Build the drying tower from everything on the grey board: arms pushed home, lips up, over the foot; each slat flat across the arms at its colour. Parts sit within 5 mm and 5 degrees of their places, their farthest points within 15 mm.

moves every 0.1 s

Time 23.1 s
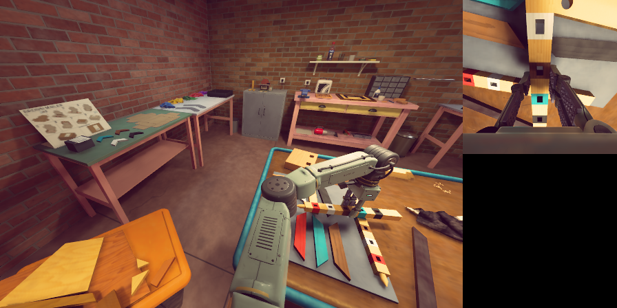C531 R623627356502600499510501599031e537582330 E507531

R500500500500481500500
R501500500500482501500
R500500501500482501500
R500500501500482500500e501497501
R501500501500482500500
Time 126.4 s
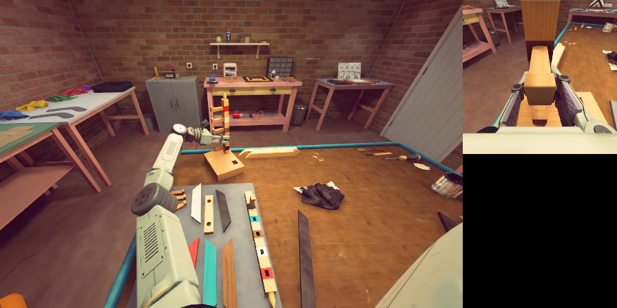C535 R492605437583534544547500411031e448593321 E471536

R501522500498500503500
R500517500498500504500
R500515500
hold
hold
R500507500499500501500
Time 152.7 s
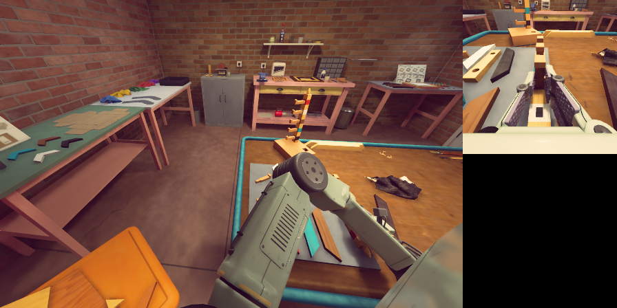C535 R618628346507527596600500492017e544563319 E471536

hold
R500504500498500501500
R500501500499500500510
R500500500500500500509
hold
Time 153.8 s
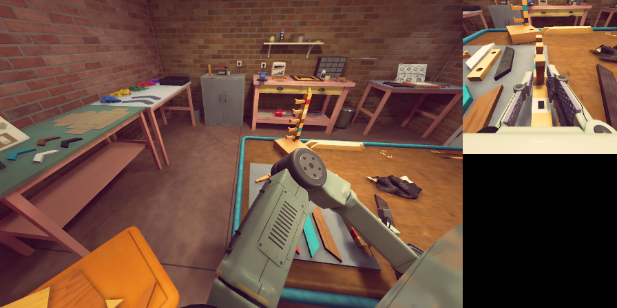C536 R617625340510532594599502489025e541560319 E471536

R494491480487507508500
R493493485486507509500
R492495488486507508500
R488496494486508508500
R483497500486509509500e463498515
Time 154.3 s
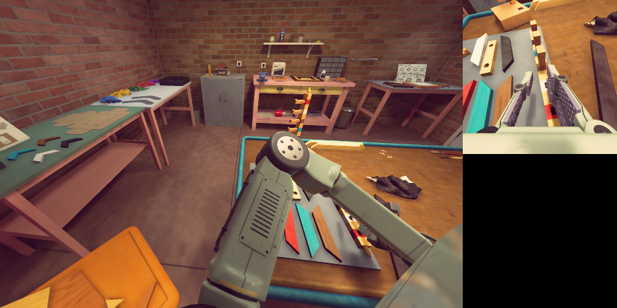C535 R612621332516556581596512473025e529551323 E471536

R479498507486510509500e456503517
R475499512486510508500e452507516
R471499517487509508500e449512515
R468499521488510508500e447508510
R465500525488510508500
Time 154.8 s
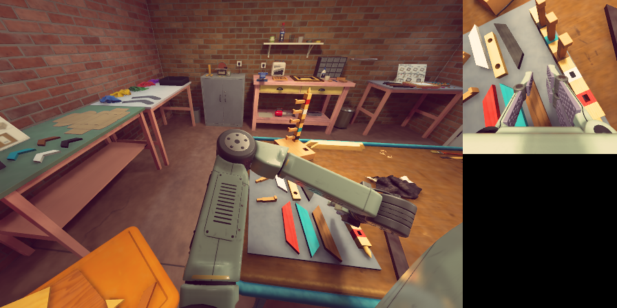C536 R598620339518578560586517452025e502555331 E471536

R462500528488510508500
R460501530487511509500
R460501532488511509500
R460501533488510508500
R459501534488510508500
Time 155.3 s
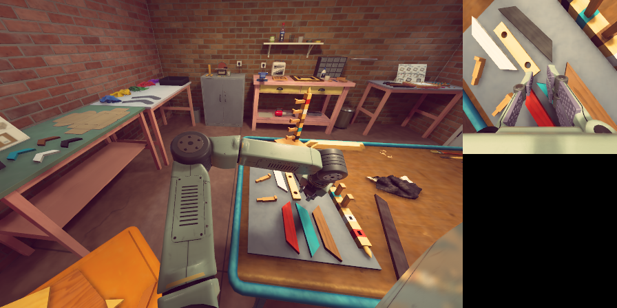C536 R578620354515591539573517434025e476556329 E471536

R461501533488510509500
R461500534487510510500
R465501533488510510500
R468501534488509511500
R473501534488508512500
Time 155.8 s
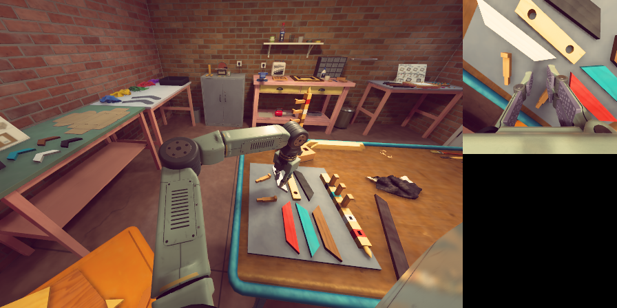C535 R555620374502599512555508417025e472560329 E471536

R478502534488506512500
R484503533488505513500
R488505531489505514500
R493512523492504511500
R495518516495502508500
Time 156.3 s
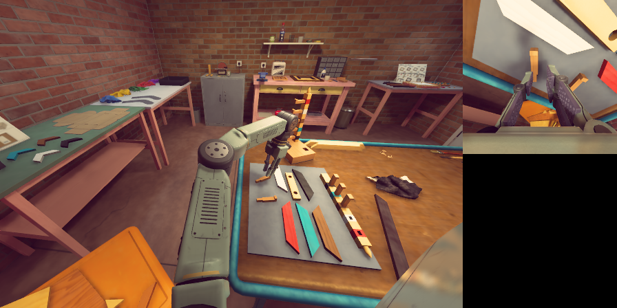C536 R546623391481598490546500411025e494564333 E471536

R497514509498501505500
hold
hold
hold
hold
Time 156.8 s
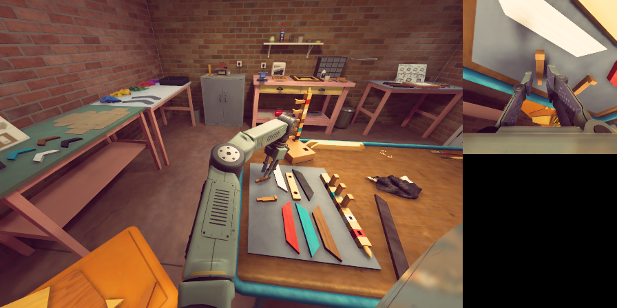C535 R546626393477597488545500411025e499567333 E471536

hold
hold
R501501501
hold
hold
hold
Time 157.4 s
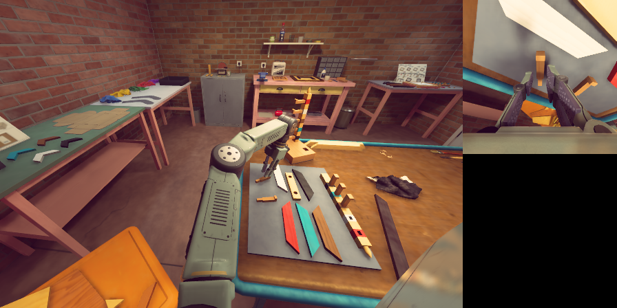C536 R546627393477597488545500411025e500567333 E471536

R500507500
R500515500
R500519499
R500516499
R500509500
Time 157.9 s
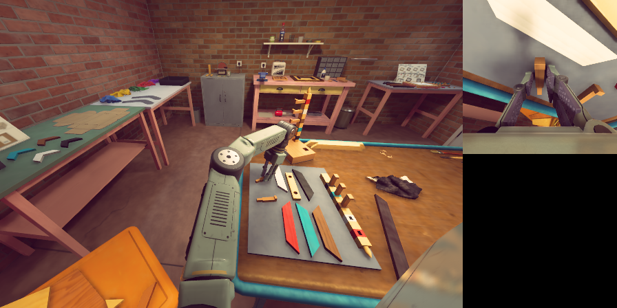C536 R546634393477597488545500411025e499570334 E471536

hold
hold
R500500500500500500475
hold
hold
hold
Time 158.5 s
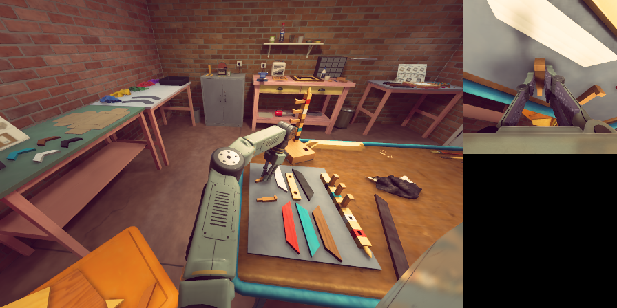C536 R546634393477597488545500411017e499571334 E471536

hold
hold
hold
hold
R500490500
R500480500
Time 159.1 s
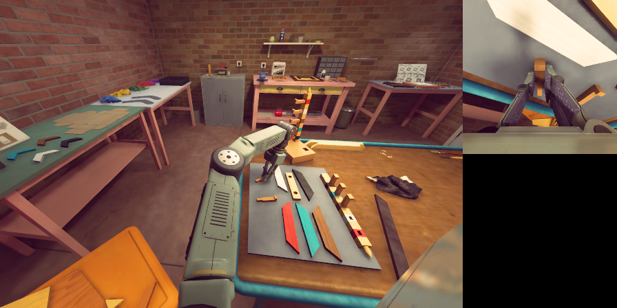C536 R546633393477597488545500411016e499570334 E471536

R500476500
R500479500
R500488500
hold
hold
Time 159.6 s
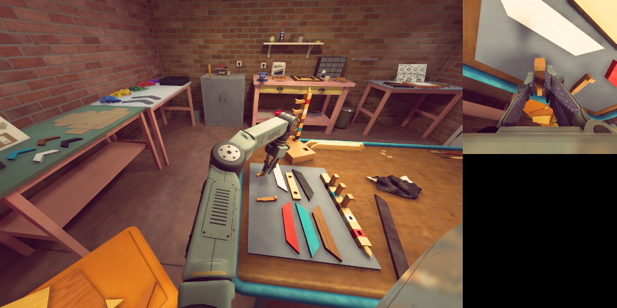C536 R546624393477597488545500411016e500566333 E471536

hold
hold
B498500504
B494501516
B488501532
B481502547
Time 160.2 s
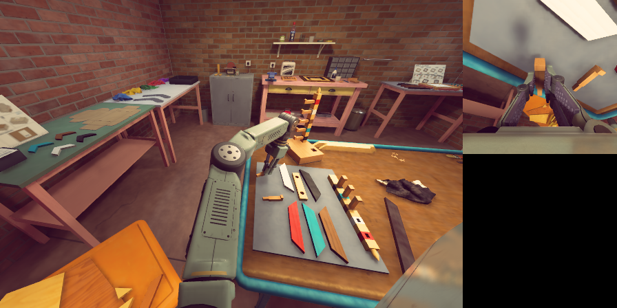C536 R546625393477596488545500411016e502566334 E471536

B477502558
B476502562
B475502563
B477502558
B481501548
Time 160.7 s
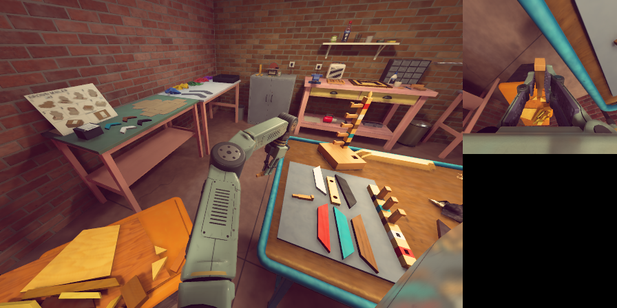C535 R546624393477597488546500411016e502566335 E471536

B487501534
B493501518
hold
hold
hold
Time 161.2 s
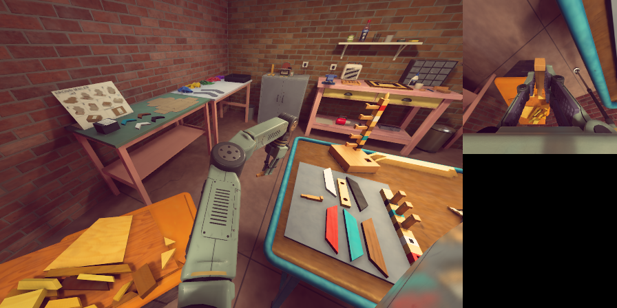C536 R546624393477597488545500411016e500566333 E471536

hold
R502499498501500499500
R513499490504498496500
R525497481508496493500
R534495473511495490500
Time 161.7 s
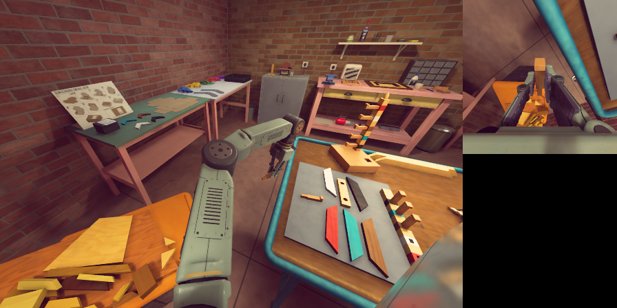C536 R552624389482598494548504412016e495564333 E471536

R537495470511495488500
R539495469511495488500
R540495468512494488500
R541495468513494487500
R540495470512494487500
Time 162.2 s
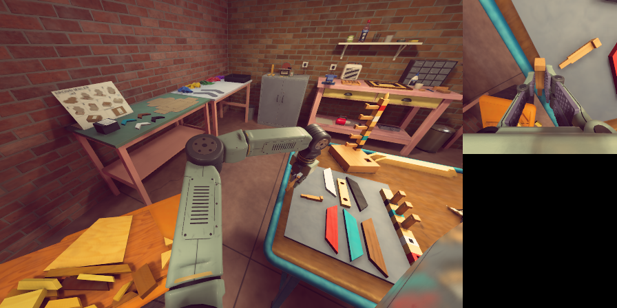C535 R576621370506598520560513421016e486559331 E471536

R541495469512494488500
R541495468512494488500
R540495469512495488500
R541495469512495488500
R541495469512494488500
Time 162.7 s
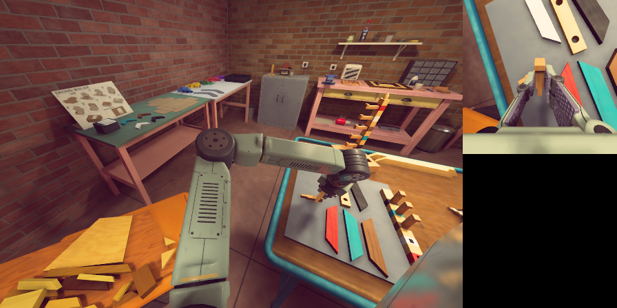C536 R596618355522589541570515430016e493554331 E471536

R541494468512494487500e531499499
R541494468512494487500
R540495470512494488500
R541495469512495488500
R540495469513495488500
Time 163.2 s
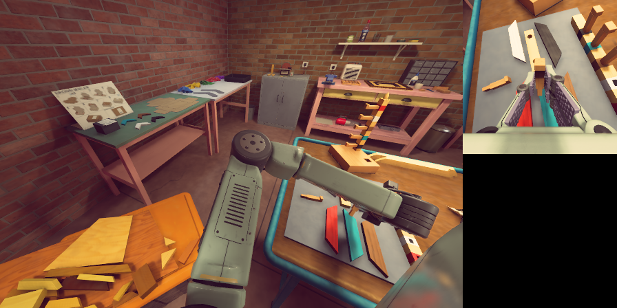C536 R621615336536567565581512443016e514554329 E471536

R539495469513494488500
R539495470512494488500
R539495469512494488500
R537496470512495488500
R538497469513495488500e552508467
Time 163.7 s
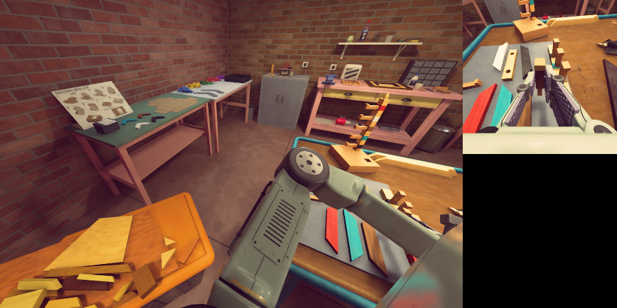C536 R642613319540542582589505454016e543560318 E471536

R536499470513495488500e551502460
R527509477509496491500e540507466
R517518486505498495500e526508476
R507516495503500498500e513506488
R502505499501500499500e503501497
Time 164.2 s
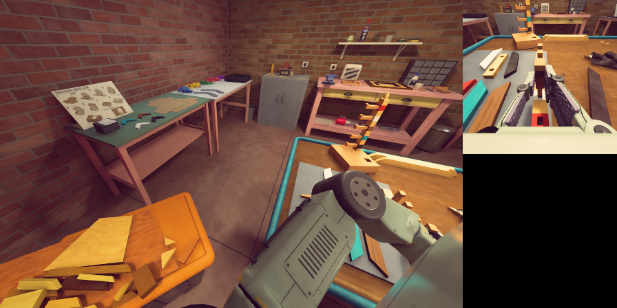C536 R653618311539525588591500459016e562563303 E471536

hold
hold
R500502500
R501505500
R501507500499500501500
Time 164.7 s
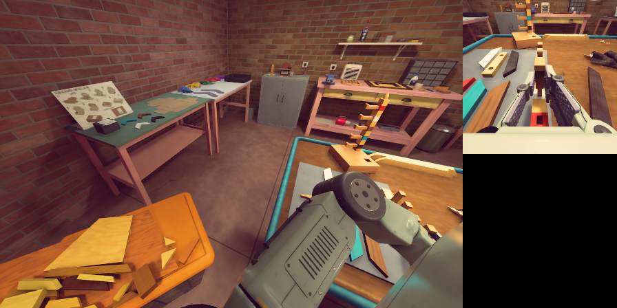C536 R653619311539526588591500460016e562564303 E471536

R500509500
R499511500498500501500
R499515500497500501500
R500520500
R500521500
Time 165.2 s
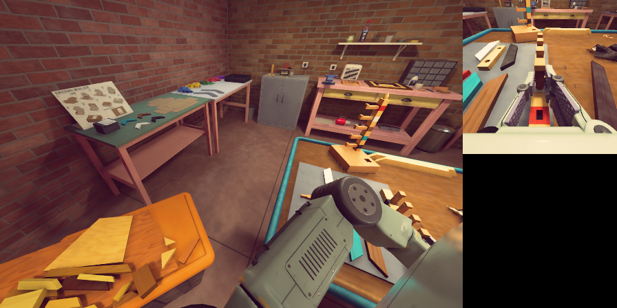C535 R653626311539528588592500460016e563568303 E471536

R499515499
hold
hold
hold
R500505500499500501500
R500501500500500501510
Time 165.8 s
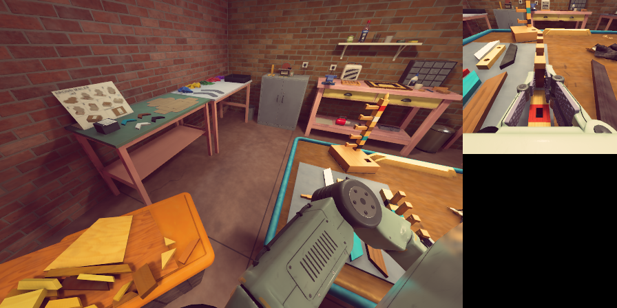C535 R653627311539527588591500460016e563569303 E471536

R500500500500500501509
hold
hold
hold
hold
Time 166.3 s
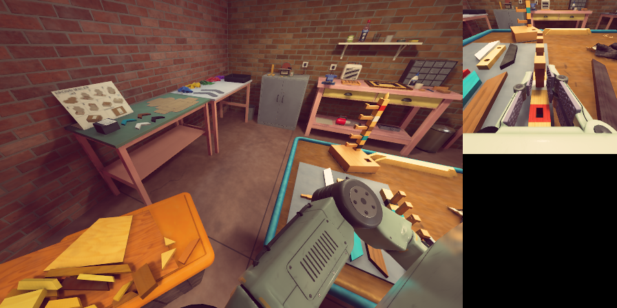C536 R653627311539527588591500460025e563569302 E471536

R495494489498503503500
R490489479495506506500
R490490480493508509500
R492494484492510512500
R494498486492511513500e485480509
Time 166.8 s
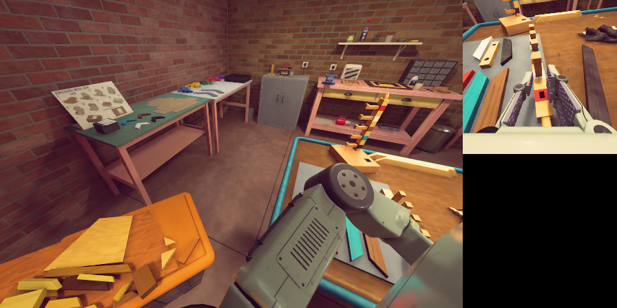C536 R649623301545543578584509446025e558562306 E471536

R495499488492511512500e485483509
R495499489491512513500
R494499491491512513500
R493499494492511512500
R492500496491511513500
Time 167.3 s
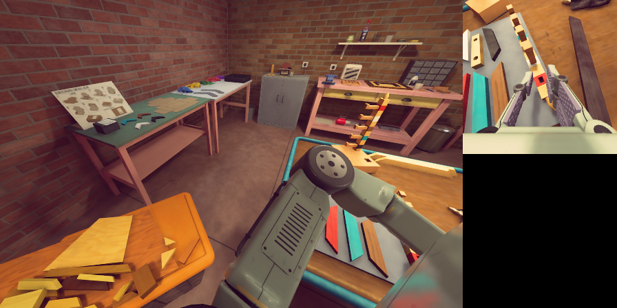C535 R646622297548565559567517428025e549555312 E471536

R491500500491511513500
R489500504492512513500
R487500509492512513500
R485501513492512513500
R483501518492512513500
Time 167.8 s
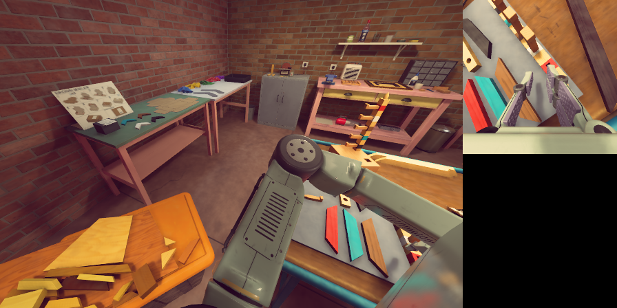C536 R639622301540584538544518412025e538552319 E471536

R481502522492512512500
R479502527493512513500
R478502531493512513500
R475503535493512513500
R474503538494512513500
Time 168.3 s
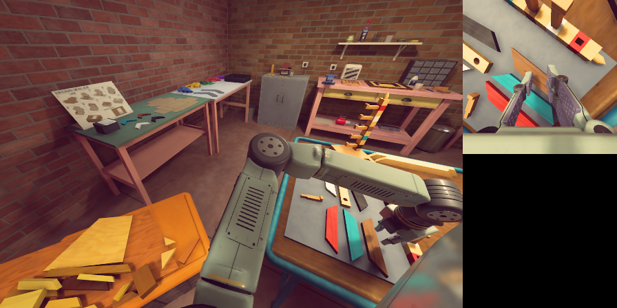C536 R626623317525595518519513403025e524555326 E471536

R472502542494512513500
R472501542494512513500
R472501542495513514500
R472500542496513515500
R472498541497512515500
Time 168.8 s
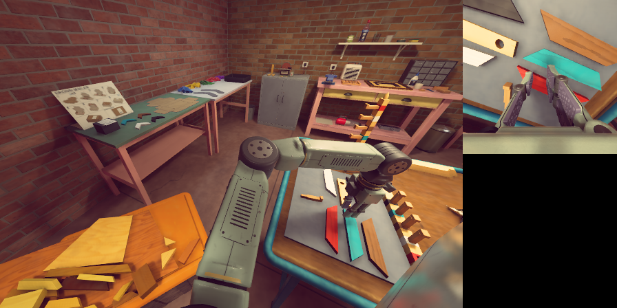C536 R610624340502600504494504400025e519559329 E471536

R471497542498511515500
R471496541500511516500
R473497539502510515500
R478506532502508512500
R485515521502506509500
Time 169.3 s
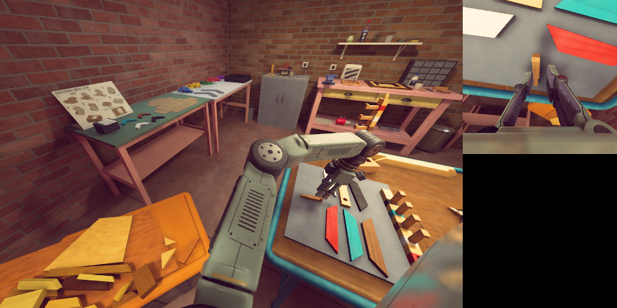C535 R597623359479598505477500403025e524560327 E471536

R493513511
hold
R500500500
hold
R500501500
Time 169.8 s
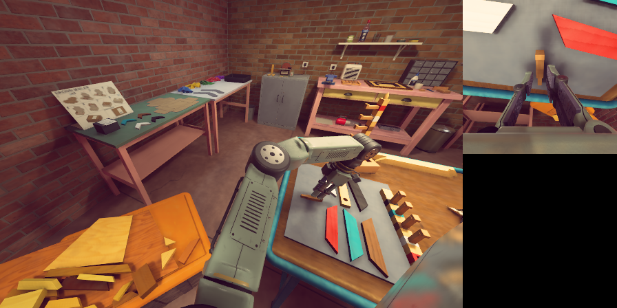C536 R595627362475597507474500403025e525562327 E471536

R500508500
R500515500
R500518500
R500516500
R501509500
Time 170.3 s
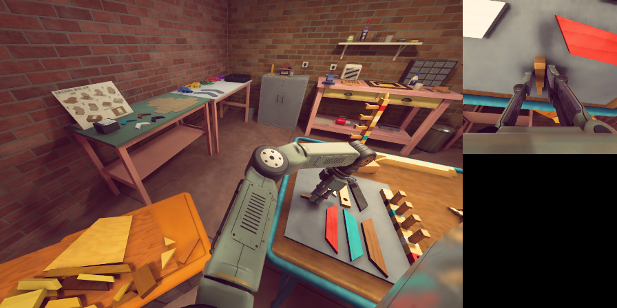C536 R595634362475597507474500403025e525565328 E471536

hold
R500500500
R500500500500500500475
hold
hold
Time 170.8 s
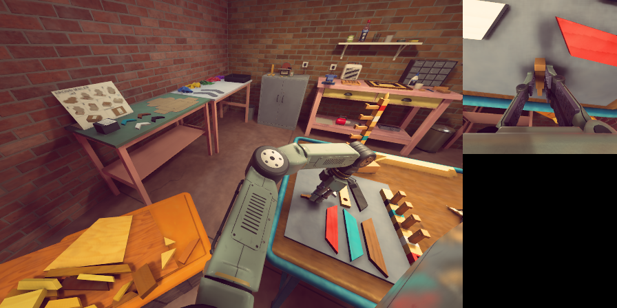C536 R595634362475597507474500403017e526566328 E471536

hold
hold
hold
hold
hold
R502485497501498498500
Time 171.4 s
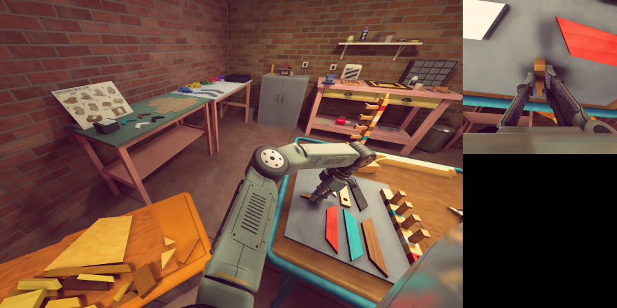C536 R595634361475597507474500403016e526565328 E471536

R505472493502496495500
R510474489504493491500
R514485485506491487500
R515493484507490486500
R515496483507490486500
